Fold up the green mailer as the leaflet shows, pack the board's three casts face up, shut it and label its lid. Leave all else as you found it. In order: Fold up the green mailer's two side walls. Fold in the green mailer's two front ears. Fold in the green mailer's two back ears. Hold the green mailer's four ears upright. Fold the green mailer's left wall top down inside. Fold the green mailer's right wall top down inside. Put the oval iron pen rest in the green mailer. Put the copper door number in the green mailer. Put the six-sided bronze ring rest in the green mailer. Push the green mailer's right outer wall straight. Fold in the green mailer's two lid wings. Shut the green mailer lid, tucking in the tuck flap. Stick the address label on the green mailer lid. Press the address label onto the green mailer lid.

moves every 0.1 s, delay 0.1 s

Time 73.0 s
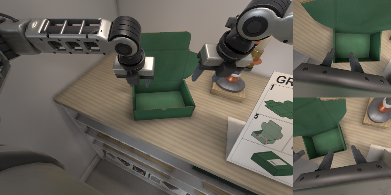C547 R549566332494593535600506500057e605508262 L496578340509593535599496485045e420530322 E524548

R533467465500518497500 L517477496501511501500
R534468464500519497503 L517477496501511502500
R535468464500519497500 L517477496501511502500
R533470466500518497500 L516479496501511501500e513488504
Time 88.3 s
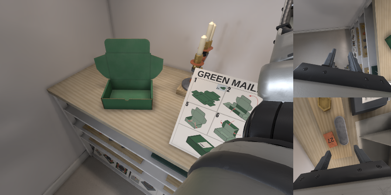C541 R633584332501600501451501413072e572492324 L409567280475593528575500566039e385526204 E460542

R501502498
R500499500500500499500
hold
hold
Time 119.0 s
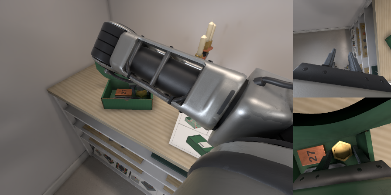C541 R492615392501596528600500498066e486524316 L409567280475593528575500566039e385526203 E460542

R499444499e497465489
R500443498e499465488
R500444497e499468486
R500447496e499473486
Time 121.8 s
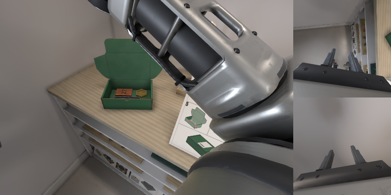C541 R532480428533501594510599495054e491497310 L414569283480595523575500566046e386527209 E460542

R479463495516498491497e491517501 L508503504497500498500
R482473495512498493500 L506502504498500498500
R480475495511497494500 L506502503
R480475494511497494500 L505502503499500499500
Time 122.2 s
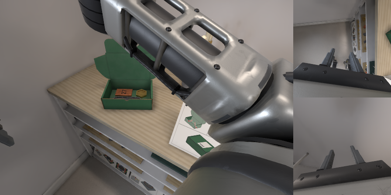C541 R522463425527473592522595522051e487506311 L417571285483597519575500566046e387527215 E460542

R476468489514497492500 L507503504498500498500
R465457481520495489500 L511504506496500497500
R455449473523493486500 L514505508495500496504
R447449465524491483500 L515505509495500496500
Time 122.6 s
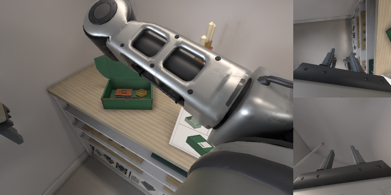C541 R511448419518450585531585543051e487517315 L421572287487598515575500566046e388527218 E460542

R445452457524491482500 L513504507496500496500
R443458452524491481500 L507502504
R444463447524492480497
R444471443523493478500
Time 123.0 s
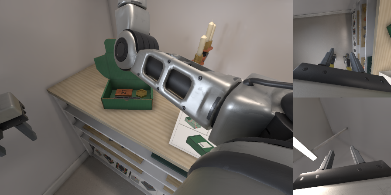C541 R488429400492423563542555573050e495531325 L425573290491599510575500566050e390528224 E460542

R444480441521493475500
R443491440520494472500
R446503443519495470500
R451518451516496468500
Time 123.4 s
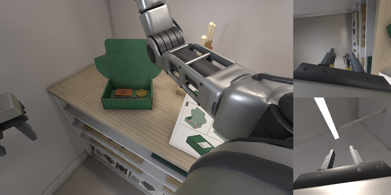C541 R464422374457417536547513587048e513533336 L425573290491599511575500566050e390528224 E460542

R459532462511497466497e570468511
R470546474507499465500e567466503
R479557482503500464500e563465496
R490570489497499463500e560468490 L500500500
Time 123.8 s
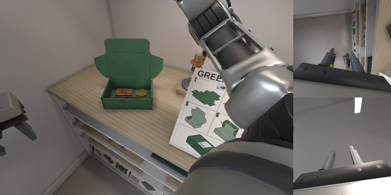C541 R447438359421444523541478588045e539521342 L425573290491599511575500566050e390528224 E460542

R499580491492499462497
R507584490487498463500
R510583485483497466500
R512582480478498468500e518501495
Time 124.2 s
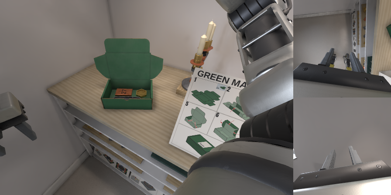C541 R448476355403502524523475594042e562514338 L425573290491599511575500566050e390528224 E460542

R514581476475499469500e512499496
R517579473473502469500e505499498
R520578471472507468496e499498500
R524576470472513466500e493493501
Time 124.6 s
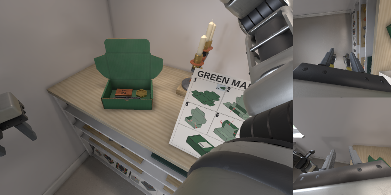C541 R456511344417553517521502598040e566514337 L425573290491599511575500566050e390528224 E460542

R528572471474519465496e486490502
R532563476479525466500e482488502
R534551482485529468500e479487502
R532537489491528473500e480487501
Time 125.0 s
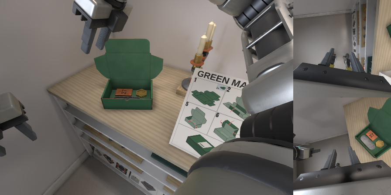C541 R469538333459590516557512581036e560509337 L425573290491599511575500566050e390528224 E460542

R526525494497523479500
R515513497499513488500
R505504499500505496500
R500500500500501499500
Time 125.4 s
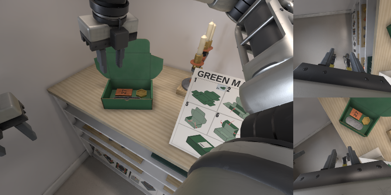C541 R477545332482596519575501566036e556507337 L425573290491599511575500566050e390528224 E460542

hold
hold
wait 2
L501499499
hold
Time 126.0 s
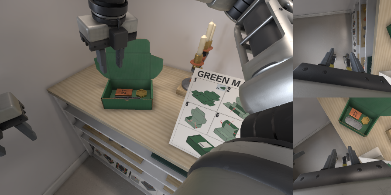C541 R476545332482596520575500566036e555506337 L425573290491599511575500566050e390528224 E460542

hold
hold
B500500504
B500500515
R500500500 B500500530
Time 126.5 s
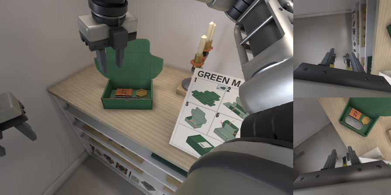C541 R476545332482596520575501566036e554507338 L425573289491599511575500566050e390528223 E460542

R499500500 B500500546
L499500499 B500500558
R499500499 L499500499 B500500566
R499500499 B500500570
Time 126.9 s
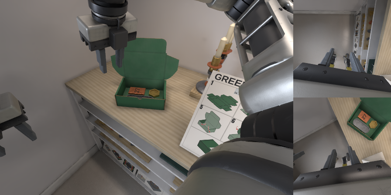C541 R476545332482596520575501566036e555507337 L425573289491599511575500566050e390528224 E460542

B500500571
B500500567
L500500500 B500500558
B500500547
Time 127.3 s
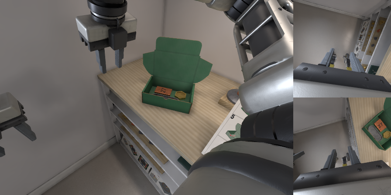C541 R476545332482596520575500566036e553506338 L425573289491599511575500566050e390528222 E460542

B500500533
R501500501 B500500518
L501500501 B503500505
R502500501 B511500499
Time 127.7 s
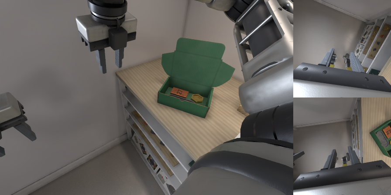C541 R476545332482596520575500566036e555506338 L425573289491599511575500566050e390528224 E460542

B522500499
B534500500
B544500500
B553500500
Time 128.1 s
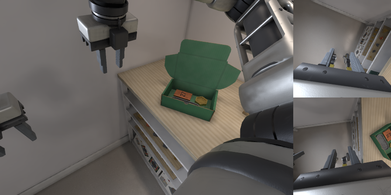C541 R476545332482596520575500566036e553507340 L425573290491599511575500566050e388528227 E460542

B559500500
B563500500
B566500500
B567500500
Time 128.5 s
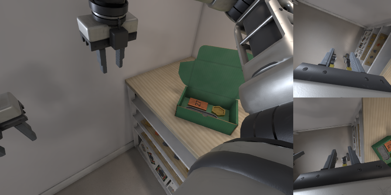C541 R476545332482596520575500566036e553507340 L425573289491599511575500566050e388528227 E460542

B566500500
B563500500
B558500500
B550500499
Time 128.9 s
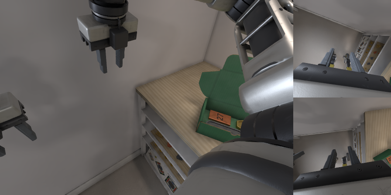C541 R477545332482596520575500566036e553507339 L425573289491599511575500566050e389528226 E460542

B542500499
B532500500
B522500500
B511500500
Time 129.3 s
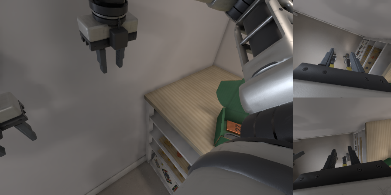C541 R477545332482596519575500566036e555507337 L425573289491599510575500566050e391528224 E460542

B502500497
B499500491
B499500482
B500500473
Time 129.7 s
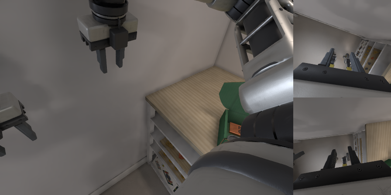C541 R476545332482596520575500566036e555507338 L425573290491599511575500566050e390528225 E460542

L500500502 B501500465
R501500500 L501500501 B501500457
R501500500 B501500450
B500500443
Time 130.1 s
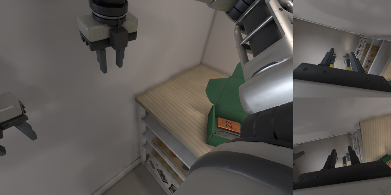C541 R477545332482596520575500566036e558507336 L425573290491599511575500566050e391528227 E460542

B500500436
B500500431
R501500500 B500500427
L500500501500501500500 B500500423
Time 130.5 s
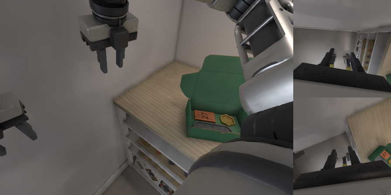C541 R477545332482596520575501566036e555507337 L425573290491599511575500566050e391528225 E460542

B500500420
L501500500 B500500418
B500500417
B500500417
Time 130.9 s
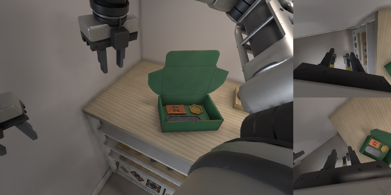C541 R477545332482596520575501566036e559507336 L425573290491599511576500565050e391528228 E460542

B500500418
B500500419
B500500422
B500500426
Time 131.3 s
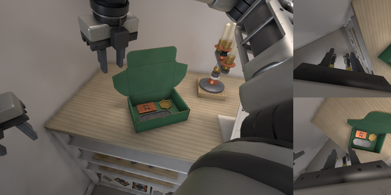C541 R477545332482596520575501566036e556507337 L425573290491599510576500565050e391528225 E460542

B500500430
B500500435
B500500441
B500500448
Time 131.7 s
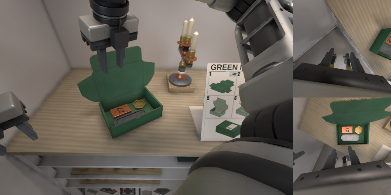C541 R477545332482596520575501566036e556507337 L425573290491599510576500565050e391528225 E460542

B500500455
R499500500 B500500463
L499500499 B500500471
B500500480
